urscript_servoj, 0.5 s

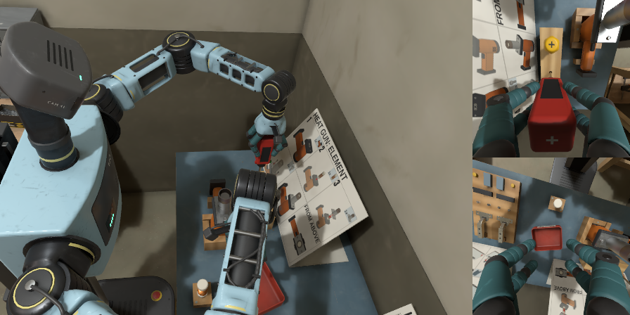R joints 102 41 -85 113 103 -98 -32, 407 -113 261, 0 0 -100, -27 96 0, 44, tips 19 -30 131, 19 30 131, -19 30 131, -19 -30 131. L joints 107 44 -99 88 102 -93 45, 519 215 242, -1 0 -100, -100 -2 1, 32, tips 19 24 130, 19 -24 130, -19 -26 130, -19 26 130. Torso joints 735. Base. Camera 291 -455 946, 14 66 -73, 99 -12 9
servoj([1.7810, 0.7097, -1.4812, 1.9691, 1.8041, -1.7134, -0.5575]) # right
rq_move(155) # right
set_thumb([0.019, -0.030, 0.131]) # right
set_index([0.019, 0.030, 0.131]) # right
set_middle([-0.019, 0.030, 0.131]) # right
set_ring([-0.019, -0.030, 0.131]) # right
servoj([1.8656, 0.7625, -1.7292, 1.5396, 1.7880, -1.6268, 0.7839]) # left
rq_move(182) # left
set_thumb([0.019, 0.024, 0.130]) # left
set_index([0.019, -0.024, 0.130]) # left
set_middle([-0.019, -0.026, 0.130]) # left
set_ring([-0.019, 0.026, 0.130]) # left
set_torso([0.735])
set_base([0.000, 0.000, 0.0000])

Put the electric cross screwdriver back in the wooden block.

servoj([1.7809, 0.7106, -1.4811, 1.9705, 1.8040, -1.7131, -0.5571]) # right
rq_move(153) # right
set_thumb([0.019, -0.030, 0.132]) # right
servoj([1.8451, 0.7655, -1.7335, 1.5531, 1.7744, -1.6062, 0.7850]) # left
rq_move(216) # left
set_thumb([0.018, 0.003, 0.123]) # left
set_index([0.020, 0.010, 0.113]) # left
set_middle([-0.018, 0.012, 0.111]) # left
set_ring([-0.018, -0.012, 0.110]) # left
